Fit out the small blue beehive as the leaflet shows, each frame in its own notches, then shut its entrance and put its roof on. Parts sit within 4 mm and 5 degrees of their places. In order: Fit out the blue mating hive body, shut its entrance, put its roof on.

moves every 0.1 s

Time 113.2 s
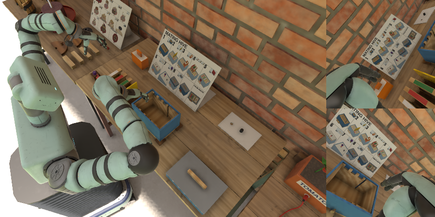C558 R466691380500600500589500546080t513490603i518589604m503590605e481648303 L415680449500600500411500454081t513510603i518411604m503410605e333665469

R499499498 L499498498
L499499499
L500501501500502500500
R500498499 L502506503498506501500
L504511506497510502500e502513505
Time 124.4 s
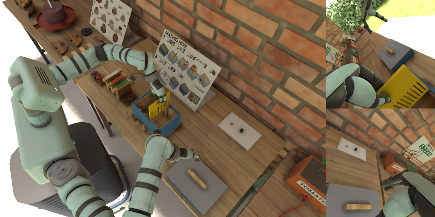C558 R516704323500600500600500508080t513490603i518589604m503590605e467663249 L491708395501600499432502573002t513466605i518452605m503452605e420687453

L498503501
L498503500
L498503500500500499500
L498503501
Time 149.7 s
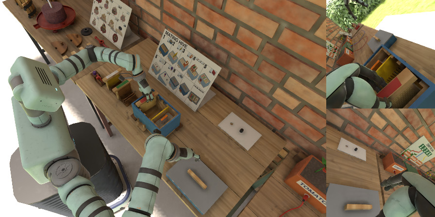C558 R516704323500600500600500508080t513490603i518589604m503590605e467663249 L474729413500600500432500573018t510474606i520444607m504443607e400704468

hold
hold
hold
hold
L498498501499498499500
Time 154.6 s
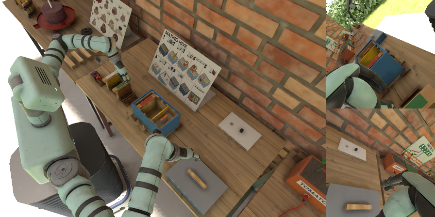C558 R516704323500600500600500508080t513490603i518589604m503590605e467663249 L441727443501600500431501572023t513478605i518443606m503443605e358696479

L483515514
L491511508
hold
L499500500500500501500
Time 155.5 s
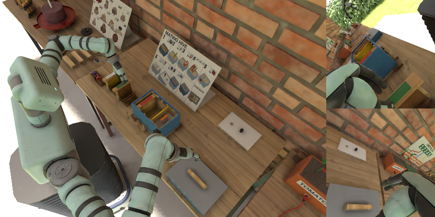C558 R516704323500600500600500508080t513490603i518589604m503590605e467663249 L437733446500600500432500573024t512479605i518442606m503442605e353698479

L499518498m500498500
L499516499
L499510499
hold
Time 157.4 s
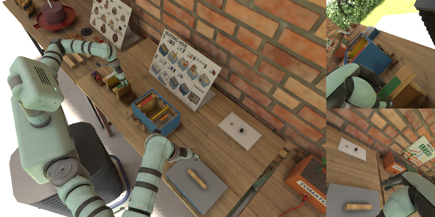C558 R516704323500600500600500508080t513490603i518589604m503590605e467663249 L437740445500600500432500574018t512474606i518444607m503444607e353702478

L499478499
L500473498
L502471496
L509467490
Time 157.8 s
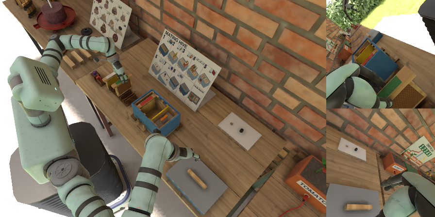C558 R516704323500600500600500508080t513490603i518589604m503590605e467663249 L438728444500600500432500574018t512474606i518443607m503444607e354696479

L516464484
L522462479
L526461475
L528463472
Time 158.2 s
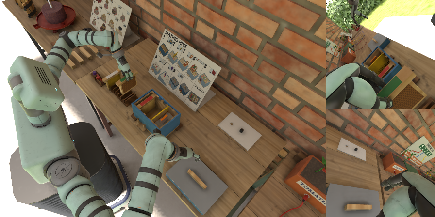C558 R516704323500600500600500508080t513490603i518589604m503590605e467663249 L449712435499600500432500574018t512474606i518443607m503444607e369691479

L529467470
L532472468
L534477466
L536485465
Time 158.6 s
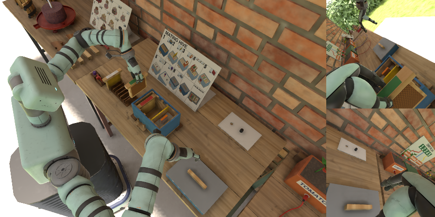C558 R516704323500600500600500508080t513490603i518589604m503590605e467663249 L465701420499600500432499574018t512474606i518443607m503444607e391686474

L537494465
L534506467500499498500
L529517472
L516526483
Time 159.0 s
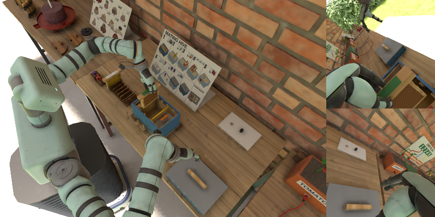C558 R516704322500600500600500508080t513490603i518589604m503590605e467663249 L480706407499600500432499573018t512474606i518443607m503444607e408686464

L504534495
L499537501
L498536501
L499533500e497527499
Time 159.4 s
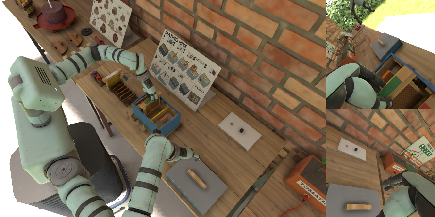C558 R516704323500600500600500508080t513490603i518589604m503590605e467663249 L480722406500600500432500573018t512474606i518443607m503444607e408697464

L499527500e498523498
L499515500
L498503500
hold
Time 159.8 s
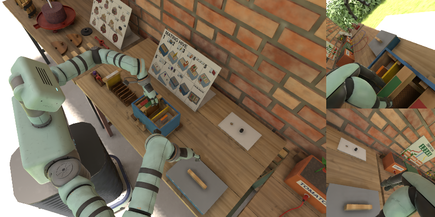C558 R516704323500600500600500508080t513490603i518589604m503590605e467663249 L480728406500600500432500573018t512474606i518443607m503444607e407703463

hold
hold
L499500502499501500500
L498502503498502501500
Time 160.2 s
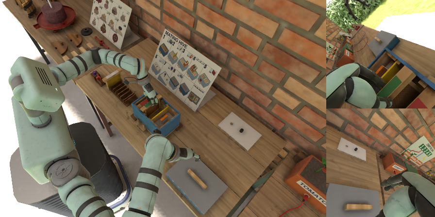C558 R516704323500600500600500508080t513490603i518589604m503590605e467663249 L480729407500600499433501574018t512474606i518443607m503444607e407703464

L497503502
L498503500499500500500
L499503500
L499503500
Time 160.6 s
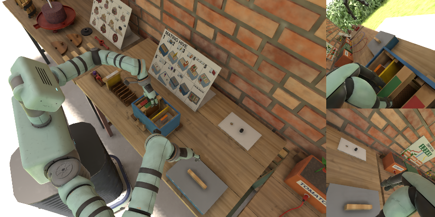C558 R516704323500600500600500508080t513490603i518589604m503590605e467663249 L480731407499600498433501574018t512474606i518443607m503444607e406705464

L498503500
L498503500
L499503500
L499503500
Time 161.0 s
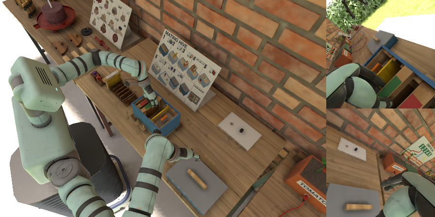C558 R516704323500600500600500508080t513490603i518589604m503590605e467663249 L480733407499600498433501574018t512474606i518443607m503444607e406706463

L499503500
L498503500
L498504500
L499503500
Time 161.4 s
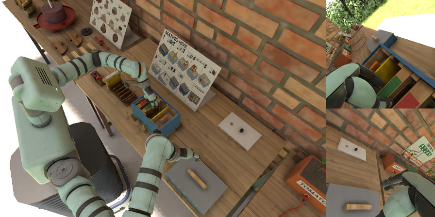C558 R516704323500600500600500508080t513490603i518589604m503590605e467663249 L480736407499600497433501574018t512474606i518443607m503444607e405708463

L499501501
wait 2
L499500500t500491498i500503499m500505498
Lt500497500i500501500m500502500
Lt500501500i500499500m500499500
Li500499500m500499500
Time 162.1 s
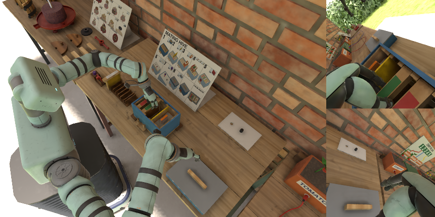C558 R516704323500600500600500508080t513490603i518589604m503590605e467663249 L480736407499600498433501574020t512475606i518442607m502443607e405708463

Lt500502500i500498500m500498500
Lt500502500i500497500m500497500
L498498500t500506499i500496499m500495499
Lt501505499i500500499m501498499
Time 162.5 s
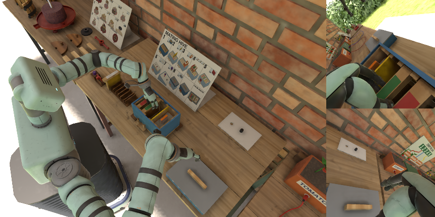C558 R516704323500600500600500508080t513490603i518589604m503590605e467663249 L480736407499600498433501574026t512478605i518439606m502439606e405708463

Lt501503498i499502499m501502499
Li499503500m501504500
L498497501
L498488501i500502500m500502500
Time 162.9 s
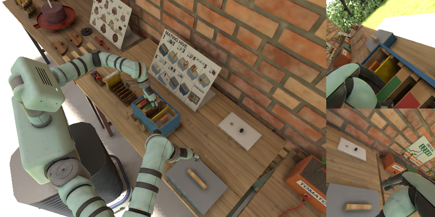C558 R516704323500600500600500508080t513490603i518589604m503590605e467663249 L480735407499600498433501574024t513478604i517442606m504442606e405708463

L498479501
L499474501t500500501i500501499m500501499
L499472500
L499471500t500498501
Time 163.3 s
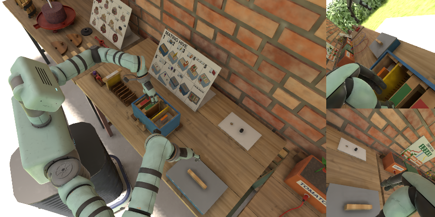C558 R516704323500600500600500508080t513490603i518589604m503590605e467663249 L480724407499600498433501574023t513479605i517443605m504443605e407702464

L499473500
L498484500t500499500
L498494500
L499498501
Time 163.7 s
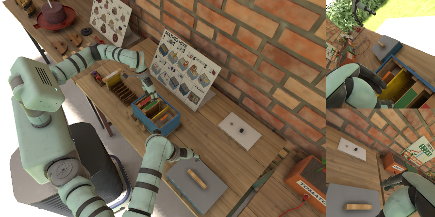C558 R516704323500600500600500508080t513490603i518589604m503590605e467663249 L480719407499600498433501574022t513478605i517443605m504443605e408697464

hold
B500500501
B500496507
B499490520
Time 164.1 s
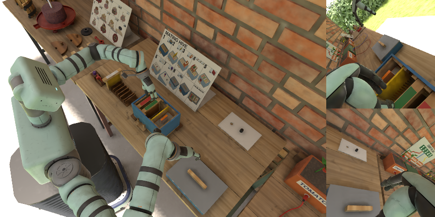C558 R516704325500600500599500510080t513490603i518589604m503590605e468663250 L479719408500600497432502573022t513478605i517443605m504443605e407697464

B498484534
B498478546
B499473557
B499469565
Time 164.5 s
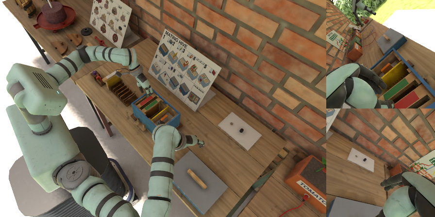C558 R522704337500600500597500525080t513490603i518589604m503590605e484663255 L472719414500600497421502561022t513478605i517443605m504443605e394697459

B499467569
B498467571
B498467570
B499469565
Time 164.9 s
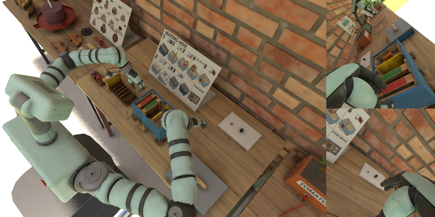C558 R527704357500600500589500546080t513490603i518589604m503590605e507663269 L461719421500600497410501543022t513478605i517443605m504443605e375697448

B499473558
B498477548
B499483536
B499490522
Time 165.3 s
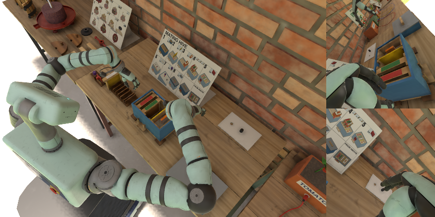C558 R528704369500600500582500557080t513490603i518589604m503590605e521663281 L454719424501600498405501530022t513478605i517443605m504443605e363697438

hold
hold
hold
hold
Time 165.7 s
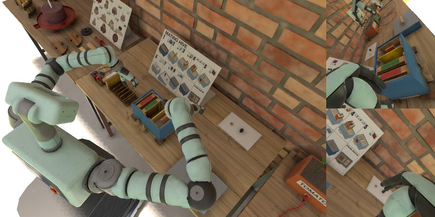C558 R527704370500600500582500558080t513490603i518589604m503590605e522663282 L453719424501600497405502530022t513478605i517443605m504443605e362697437

hold
hold
Lt500504501i500494502m500504498
Lt500514501i499484502m500514487
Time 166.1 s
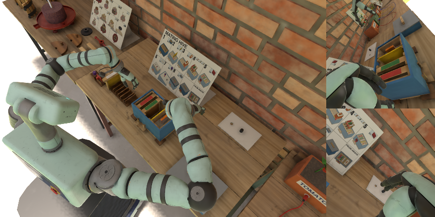C558 R527704370500600500582500558080t513490603i518589604m503590605e522663282 L453719424501600498405501530025t513480605i517439606m503446603e362697437

Lt500525500i497477500m501520471
Lt500527498i496477498m502515467
Lt500520497i496483497m501506475
Lm500500486
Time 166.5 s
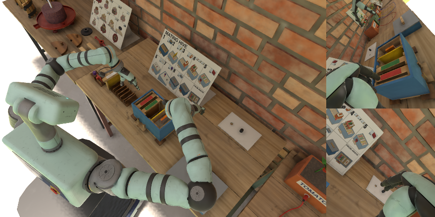C558 R527704370500600500582500558080t513490603i518589604m503590605e522663282 L453719424501600498405501530057t513508604i513413604m505464567e362697437

hold
Lm500500497
hold
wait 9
L492500508500503500500t500491501i500504501
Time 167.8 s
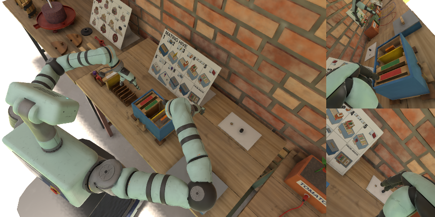C558 R527704370500600500582500558080t513490603i518589604m503590605e522663282 L453719424501600498405501530060t513511603i513412604m505464563e362697437

L484502518500506500500t500486501i500510501
R498498500 L477504525501509500500t500485501i500512501
L473505531501512500500t500487500i500509499
L470506535500513500500t500487500i500509499
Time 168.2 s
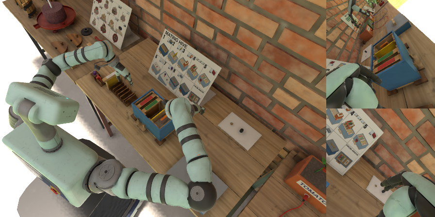C558 R527704370500600500582500558080t513490603i518589604m503590605e522663282 L444721435500600498410501543037t513495604i513425606m505464563e356699437

L469506538501513500500t500487500i500510500
L468507539501514501500t500495500i500512500
L468507539501514501500t500498500i500505500
L470508536501514501500t500498500i500505500
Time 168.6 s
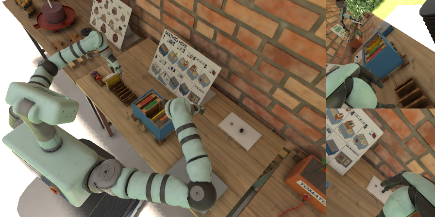C558 R527704370500600500582500558080t513490603i518589604m503590605e522663282 L430724453500600499421501561022t513485604i513437605m505464563e351699437

L473510531501512501500
L481514522501510500500t500501500i500501500
L488515513501508500500t500495499i500506499m500499499
L494509506501504501500t500498500i500501500
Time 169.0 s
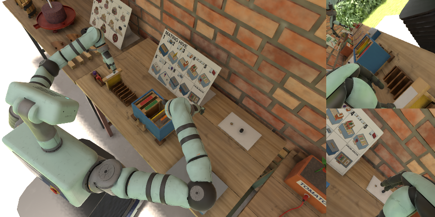C558 R527704370500600500582500558080t513490603i518589604m503590605e522663282 L421731463501600499432501573019t513483604i513440605m505464563e353700437

L498502501t500496500i500504500
Lt500500501i500499500
Lm500500501
L499500499t500501500
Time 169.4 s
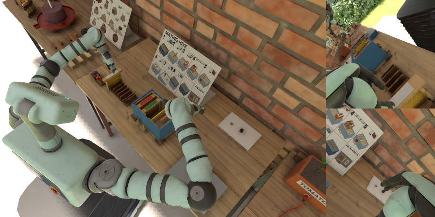C558 R527704370500600500582500558080t513490603i518589604m503590605e522663282 L421732464500600500432500573016t513481605i513441605m505463562e353700437

L498508498
L497516497
L498518498
L499516499
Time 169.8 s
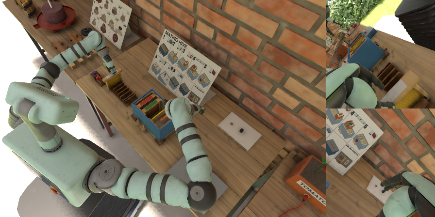C558 R527704370500600500582500558080t513490603i518589604m503590605e522663282 L420738463500600500432500573017t513481605i513440605m505463563e352704436

L499509499
hold
hold
hold
Lt500495500i500504500
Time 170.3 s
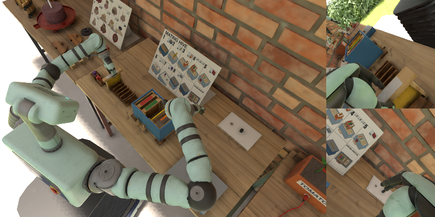C558 R527704370500600500582500558080t513490603i518589604m503590605e522663282 L420741463500600500432500573017t513481605i513440605m505463563e352706436

hold
Lt500495500i500504500
Lt500495500i500504500
Li500504500
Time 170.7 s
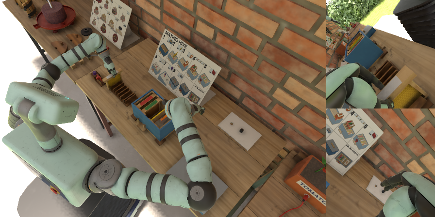C558 R527704370500600500582500558080t513490603i518589604m503590605e522663282 L420741463500600500432500573010t513476605i513444605m505463563e352706436

Lt500497499i500504499m500500499
Lt501490497i502510497m500500497
Lt501484494i502516494
L499493499t501483494m500500497
